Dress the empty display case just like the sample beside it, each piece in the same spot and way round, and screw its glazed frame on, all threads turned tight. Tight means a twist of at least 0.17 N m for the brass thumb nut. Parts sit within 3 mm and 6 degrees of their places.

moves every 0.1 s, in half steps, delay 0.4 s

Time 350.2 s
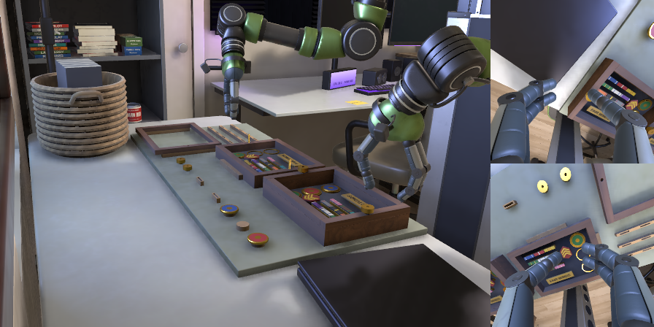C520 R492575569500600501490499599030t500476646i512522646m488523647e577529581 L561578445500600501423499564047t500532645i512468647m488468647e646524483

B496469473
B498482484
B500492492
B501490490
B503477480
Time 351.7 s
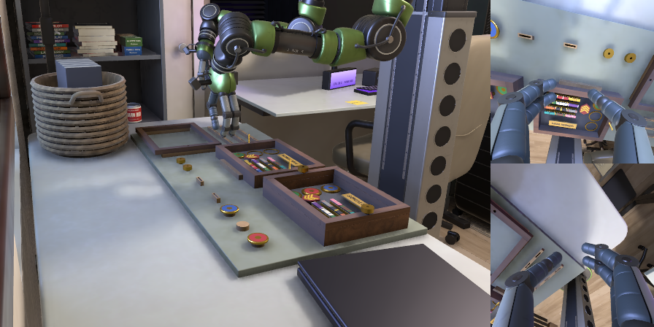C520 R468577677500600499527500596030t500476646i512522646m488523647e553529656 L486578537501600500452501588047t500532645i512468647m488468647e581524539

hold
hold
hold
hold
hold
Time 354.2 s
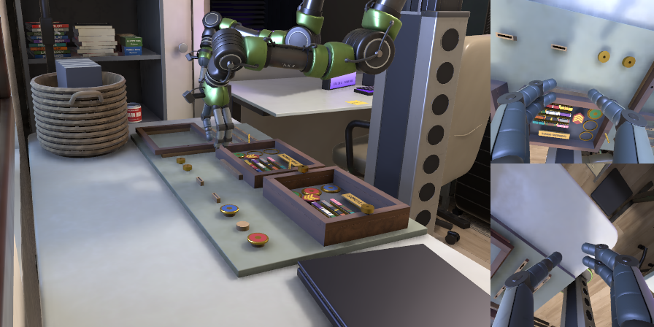C520 R468584685500600500530500595030t500476646i512522646m488523647e551537664 L484587536500600500449500586047t500532645i512468647m488468647e576532545

L539512371497472501500
L539514371498472499500
L538512368500472500500
L538514368500472500500
L538512368498472499500
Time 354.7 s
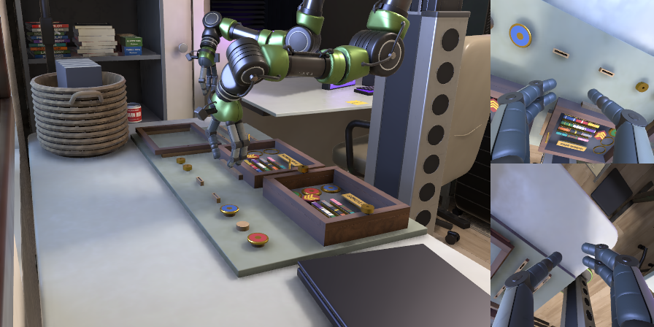C520 R468584685500600500530500595030t500476646i512522646m488523647e551537664 L493590506500600500431500573047t500532645i512468647m488468647e580532537

L538512368498472499500
L539512369498472499500
L539512371497472501500
L536514376497470501500
L533516384499470502500
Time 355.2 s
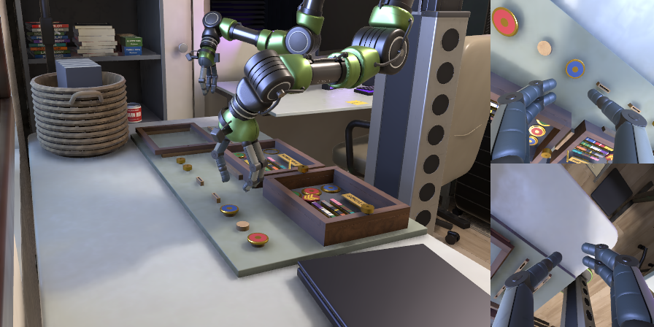C520 R468584685500600500530500595030t500476646i512522646m488523647e551537664 L500593481500600501419500559047t500532645i512468647m488468647e579530528

L528518408500470500500
L521520435498474499500
L513522464498482499500
L507522483
hold
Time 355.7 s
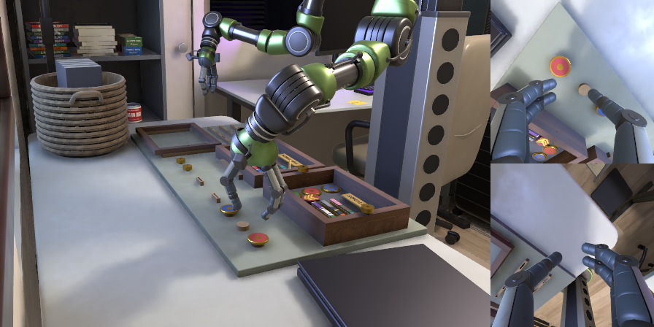C520 R468584685500600500530500595030t500476646i512522646m488523647e551537664 L507596455500600501408499540047t500532645i512468647m488468647e577523515

L502508501
hold
hold
hold
hold
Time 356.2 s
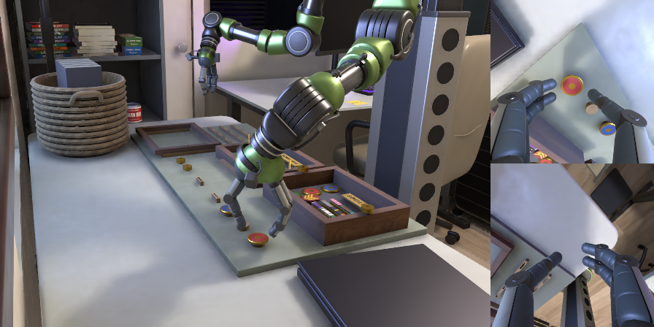C520 R468584685500600500530500595030t500476646i512522646m488523647e551537664 L509600448500600500405500531047t500532645i512468647m488468647e575520509

hold
L501498503
L500498504
hold
hold
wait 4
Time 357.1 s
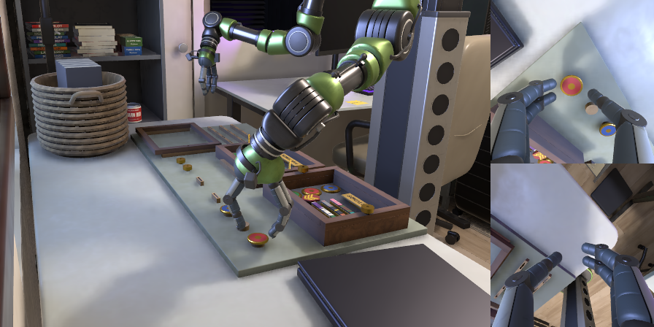C520 R468584685500600500530500595030t500476646i512522646m488523647e551537664 L509601448500600500405500531047t500532645i512468647m488468647e575520509

L500510500
L500520500
L502524501
L502520501
L502516501
L502514501
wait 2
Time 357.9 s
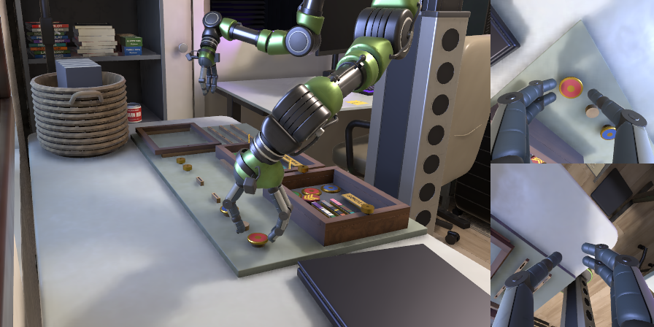C520 R468584685500600500530500595030t500476646i512522646m488523647e551537664 L508603448500600500405500531047t500532645i512468647m488468647e574519508

hold
hold
Lt500496500i500505500m500505500
hold
Lt500496500i500505500m500505500
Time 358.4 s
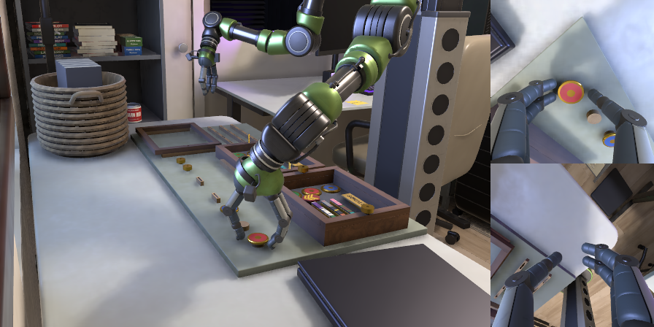C520 R468584685500600500530500595030t500476646i512522646m488523647e551537664 L508606448500600500405500531047t500532645i512468647m488468647e573517507

Lt500496500i500505500m500505500
Lt500496500i500505500m500505500
Lt500496500i500505500m500505500
Lt500499500i500501500m500501500
Lt500496499i500502499m500503499
Lt500493498i500505498m500505498
Lt500491497i500506498m500506498
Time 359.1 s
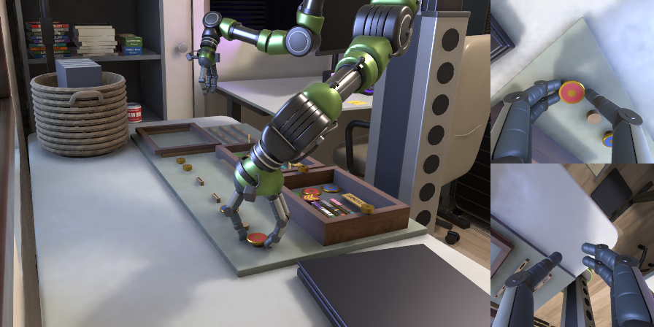C520 R468584685500600500530500595030t500476646i512522646m488523647e551537664 L508606448500600500405500531034t500527645i512476647m488476647e573517507

hold
Li500507499m500506499
Lm500507498
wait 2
L501484503
L501468507503500499500
L501444518508500497500
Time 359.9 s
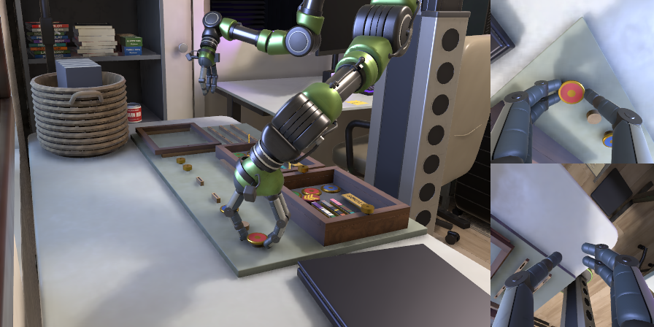C520 R468584685500600500530500595030t500476646i512522646m488523647e551537664 L508606448500600500405500531033t500525645i512476647m488476646e573517507

L502428531511500494500
L502420557516500492500
L501426585517500490500
L501450611517500490500
L502474626515500491500
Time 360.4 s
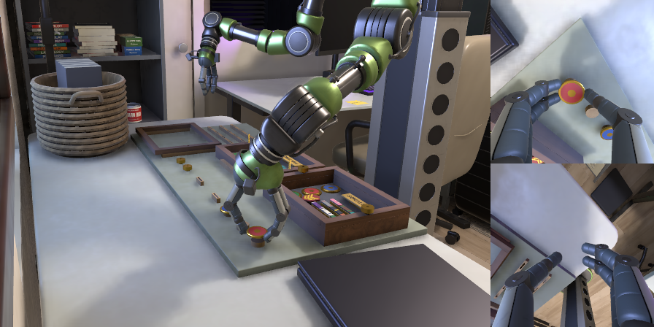C520 R468584685500600500530500595030t500476646i512522646m488523647e551537664 L508602449501600502405500531033t500526645i512476647m488476646e575519508

L503490633514500493500
L502496635514500493500
L501498637513500495500
L501500637511500494500
L501500637511500494500
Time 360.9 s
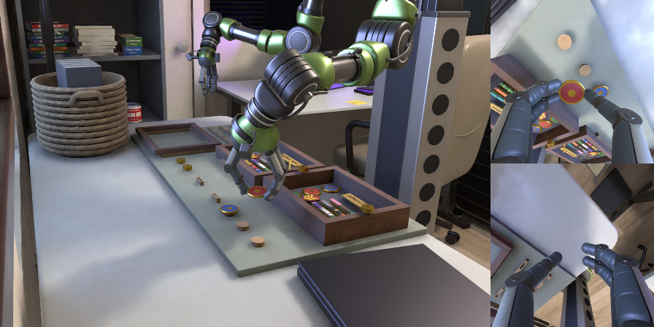C520 R468584685500600500530500595030t500476646i512522646m488523647e551537664 L508589470507599513405503531033t500526645i512476647m488476646e580528523

L502500635511500494500
L502500635513500495500
L502500635513498495500
L502500635513500495500
L502500635514500493500
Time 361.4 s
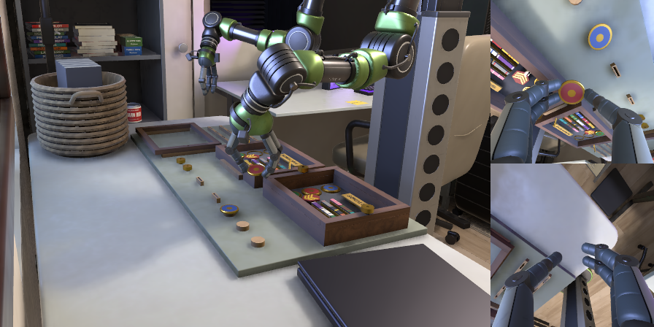C520 R468584685500600500530500595030t500476646i512522646m488523647e551537664 L508589496512597521405505531033t500526645i512476647m488476646e585533534

L502500635514500493500
L500498634511500494500
L502500635511500494500
L500500634513500495500
L503502633513498495500
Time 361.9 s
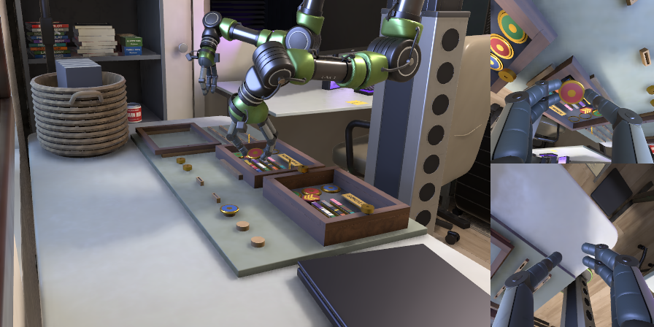C520 R468584685500600500530500595030t500476646i512522646m488523647e551537664 L508589525516594529405506532033t500526645i512476647m488476646e592537545

L501508628513498495500
L502526609516500494500
L503546586516500492500
L502550557516500494500
L501544533511500494500
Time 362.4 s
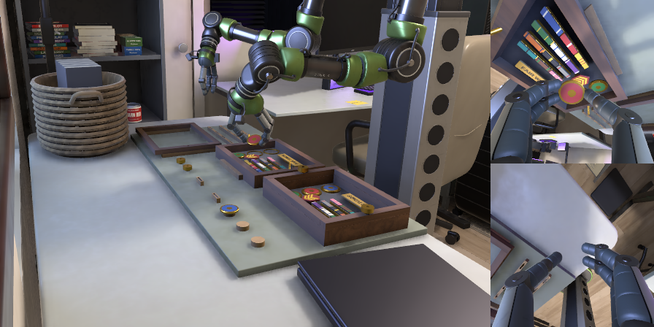C520 R468584685500600500530500595030t500476646i512522646m488523647e551537664 L508590557521590537406509532033t500526645i512476647m488476646e597538552

L502534516t500493499i500508498
L502528505
L502518501
hold
hold
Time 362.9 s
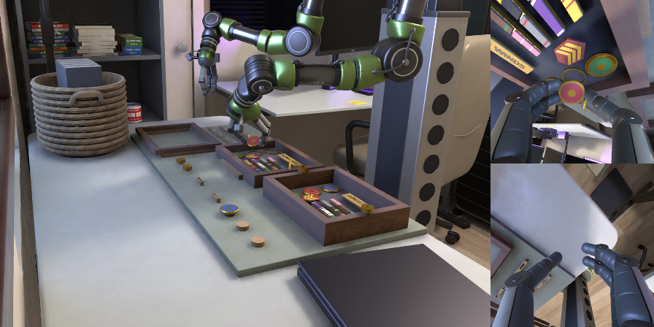C520 R468584685500600500530500595030t500476646i512522646m488523647e551537664 L508598572526585546406511533033t500526645i512476647m488476646e595537552

hold
hold
hold
hold
hold
L503500497t500492498i500507497m500505499
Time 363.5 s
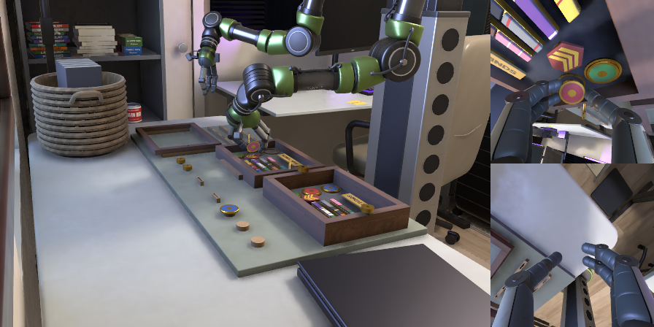C520 R468584685500600500530500595030t500476646i512522646m488523647e551537664 L508601572526585546406511533033t500526645i512476647m488476646e595537552

hold
hold
L503498499
hold
hold
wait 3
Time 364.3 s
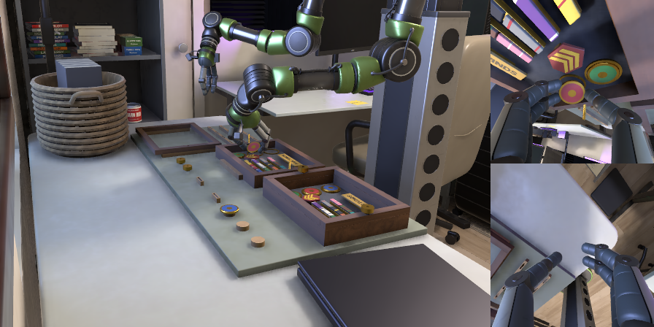C520 R468584685500600500530500595030t500476646i512522646m488523647e551537664 L508601572526585546406511533033t500526645i512477646m488476646e595537552

hold
hold
hold
L502502501502498501500
L504506500
L504510500
L504508500
L503506499499500502500
L503502499
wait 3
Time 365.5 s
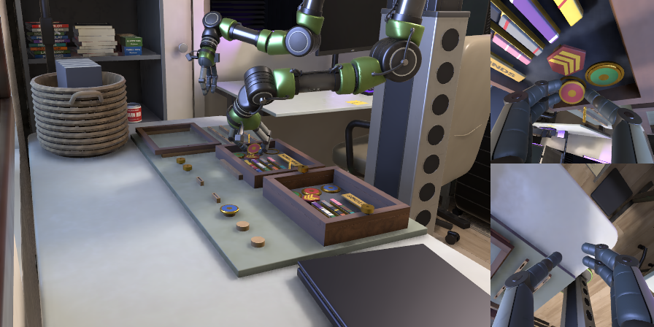C520 R468584685500600500530500595030t500476646i512522646m488523647e551537664 L509603572525585547406510532033t500526645i512477646m488476646e595537552

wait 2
Lt500496499i500503499m500503499
Lt500501500i500501500m500501500
Lt500502500i500499500m500498500
Lt500503500i500497500m500497500
hold
L502498501t500501500m500498500
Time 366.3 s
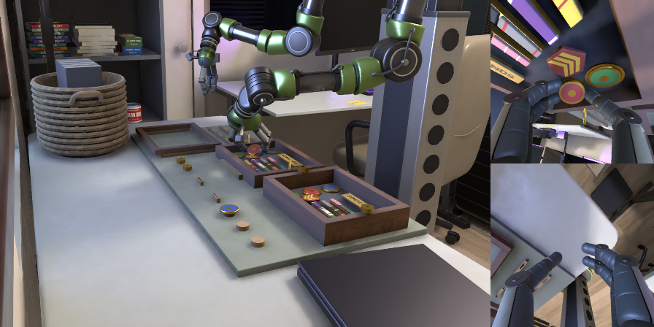C520 R468584685500600500530500595030t500476646i512522646m488523647e551537664 L509603572525585547406510532034t500527645i512476646m488476646e596538552

Li500498500m500498500
hold
L503496499
L503494499
hold
hold
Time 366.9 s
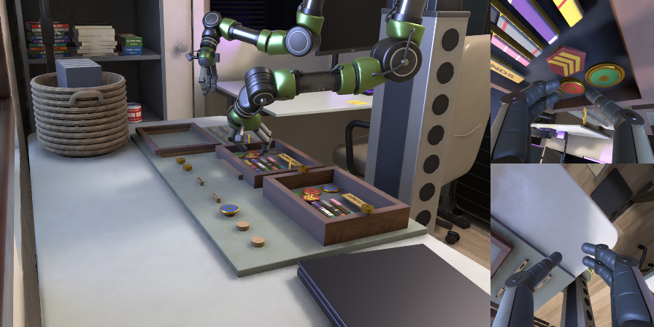C520 R468584685500600500530500595030t500476646i512522646m488523647e551537664 L509603572525585547406510533040t500530645i512473646m488472646e596538552

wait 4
L502490501497500501500t500495500i500504500m500505500
L502482501491500505500
L504480502483500510500
L505486504474500515500t500495500i500504500m500504500
L507490505466500518500t500495500m500504500
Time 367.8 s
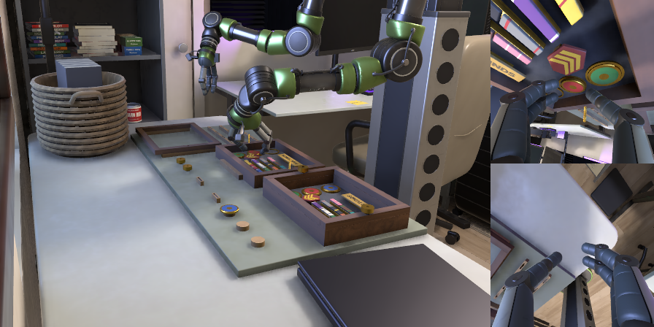C520 R468584685500600500530500595030t500476646i512522646m488523647e551537664 L509602572525585547406510532040t500529645i512472646m488472646e596538552

L506492507461500521500i500504500m500504500
L504494506460500522500t500495500i500504500m500504500
L504496506460500522500t500496500m500504500
L504498506463500521500t500496500i500504500m500504500
L504500506466500518500t500496500m500504500
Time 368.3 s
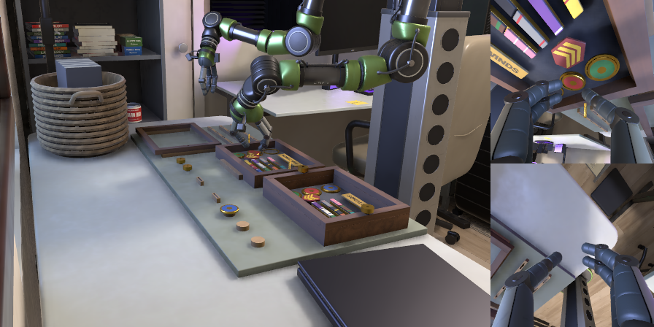C520 R468584685500600500530500595030t500476646i512522646m488523647e551537664 L509600573518592535405507531028t500522645i512477646m488478646e601538554

L505506504475500513500t500496500i500504500m500504500
L504512502485500509500t500496500i500504500m500504500
L503510499493500506500t500495500m500504500
L503506499t500496500i500504500m500504500
Lt500495500m500504500
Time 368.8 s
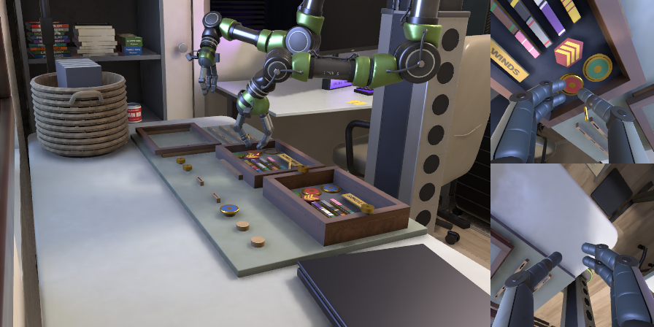C520 R468584685500600500530500595030t500476646i512522646m488523647e551537664 L509600574503600505405501530015t500516645i512483646m488484646e610538554

Lt500495500i500504500m500505500
Lt500495500i500504500m500505500
Lm500505500
L503502499i500504500m500504500
L503504499i500504500
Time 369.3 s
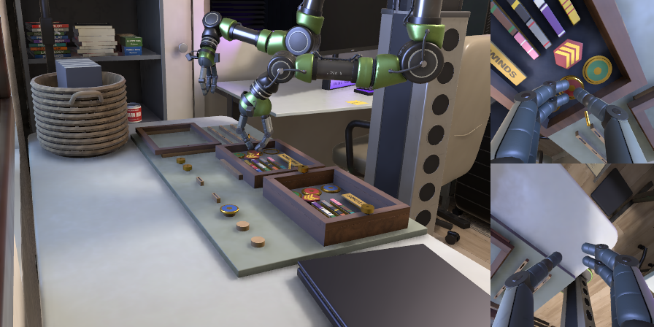C520 R468584685500600500530500595030t500476646i512522646m488523647e551537664 L509601574500600500405499530003t500509645i512488646m488490646e611538554

L503506499i500504500
L503506499t500498499i500499500
Lt500495498i500502499m500504498
Lt500496498i500501499
L504502502t500494498i500503499m500505498
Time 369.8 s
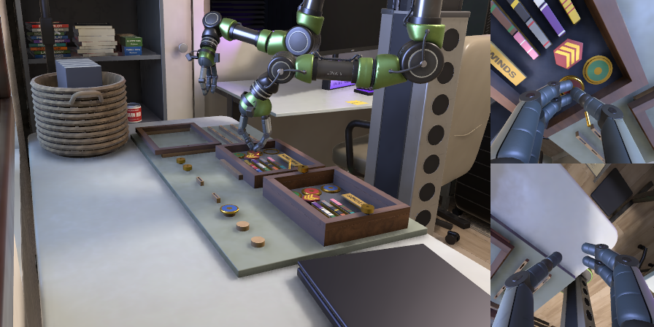C520 R468584685500600500530500595030t500476646i512522646m488523647e551537664 L509602574500600501405499530000t500505645i512493646m488495647e611538554

Lt500492496i500505498m500507497
L506502502
L507500503
L507500503t500494497
L507500503
hold
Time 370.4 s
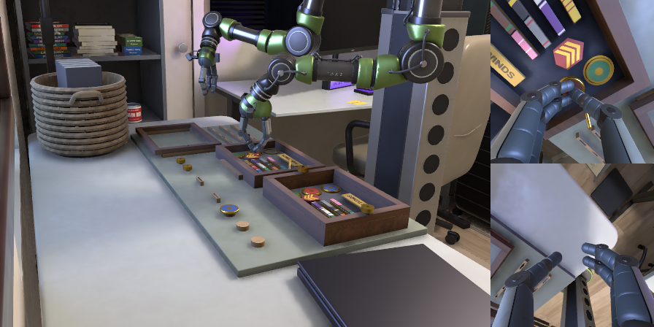C520 R468584685500600500530500595030t500476646i512522646m488523647e551537664 L510602574500600500405499530000t500503644i512494646m488496646e612538554

L504498502
L503486499
L501472498
L501462498
L502460501t500499500i500499500m500502499
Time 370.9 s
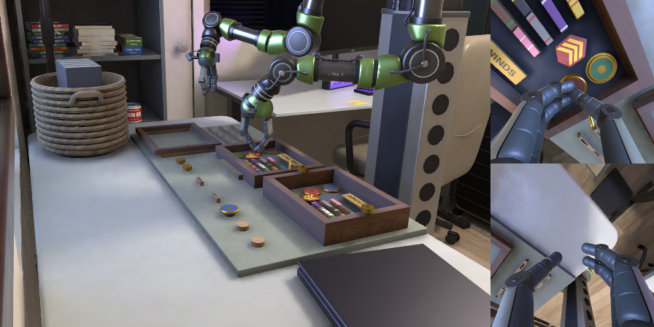C520 R468584685500600500530500595030t500476646i512522646m488523647e551537664 L511603574500600500405499530000t500502644i512495645m488496646e612538554

L503472499
hold
Li500501500
Lm500503499
hold
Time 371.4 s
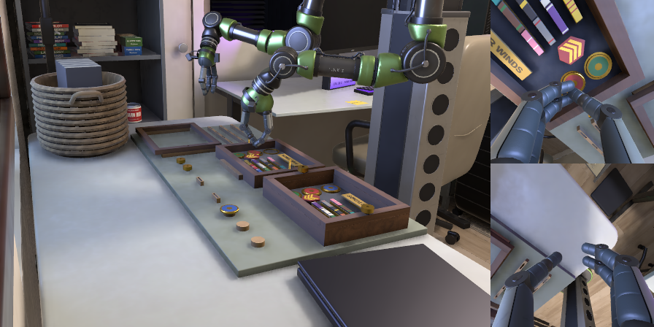C520 R468584685500600500530500595030t500476646i512522646m488523647e551537664 L510597575499600501405499530000t500503645i512494646m488496646e613538553

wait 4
L500496500
L499496497498502499500
L497508497
L495524496
L497532497
L500532496
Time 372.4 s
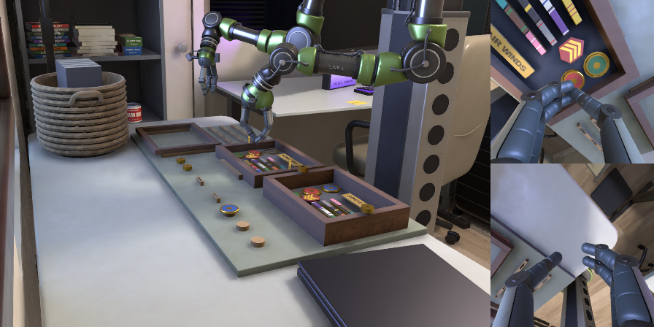C520 R468584685500600500530500595030t500476646i512522646m488523647e551537664 L510596574500600501405499530000t500503645i512494646m488495647e613538554

L502522496
L503514499
L503508499
L502506501
L503504499
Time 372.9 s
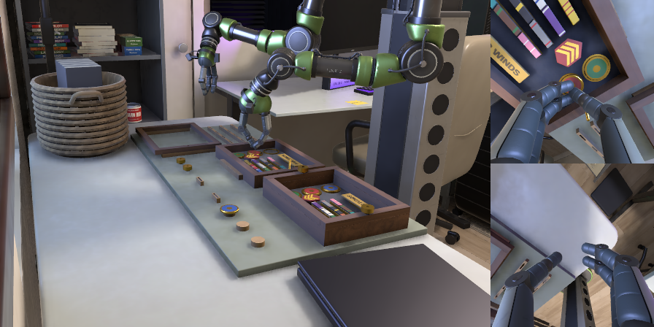C520 R468584685500600500530500595030t500476646i512522646m488523647e551537664 L509601574500600500405500531000t500503645i512494646m488495647e611538554

hold
L504500500
Lt500496498i500503499m500505498
L506502502t500493497i500505498m500507497
L507502503
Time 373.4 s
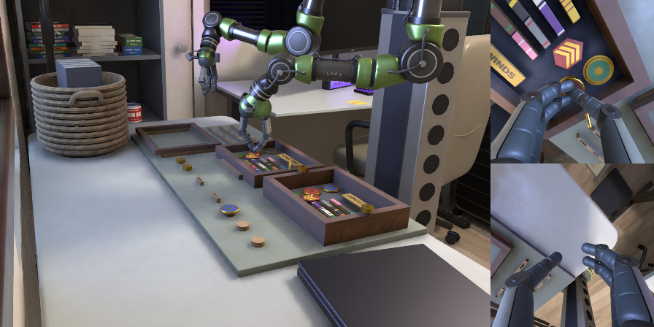C520 R468584685500600500530500595030t500476646i512522646m488523647e551537664 L509602574500600500405500531000t500503645i512494646m488495647e611538554

Lt500494497
L507502503t500495498i500503499m500506498
hold
L504498500
L503486499t500496498m500505498
L503474499t500497498
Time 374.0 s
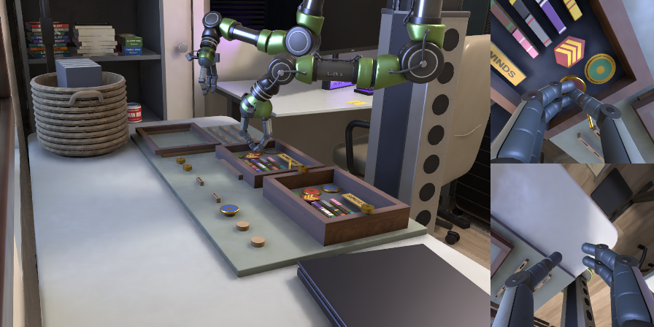C520 R468584685500600500530500595030t500476646i512522646m488523647e551537664 L510603574500600500405500531000t500502644i512495646m488496646e612538554

L500462500i500502499
L502460501t500496498i500503499
L503472499t500494497i500504498m500506497
L503484499
hold
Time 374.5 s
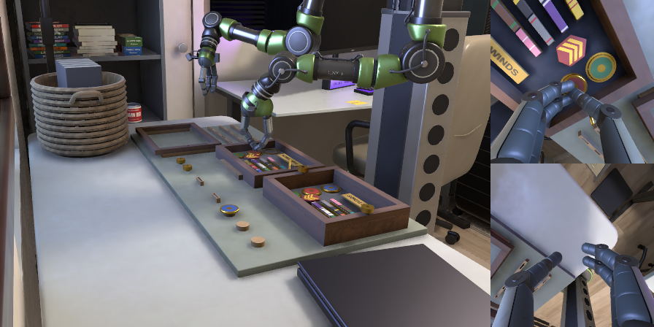C520 R468584685500600500530500595030t500476646i512522646m488523647e551537664 L511600574500600500405500531000t500503645i512495646m488496647e612538554

Lt500494497m500506497
Lt500499500i500500501m500502499
hold
hold
Lt500499499i500500499m500502499
